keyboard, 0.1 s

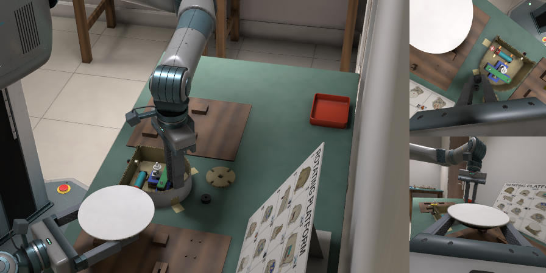R -202 996 973, 82 0 57, 57 0 -82, 114. L -86 1009 1106, -1 100 1, -46 -1 89, 23. Base. Camera 1093, -1 63 78, 100 2 0

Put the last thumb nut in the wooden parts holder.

R> a1 w1 x3 L> d8 f9 s8 e9 x23
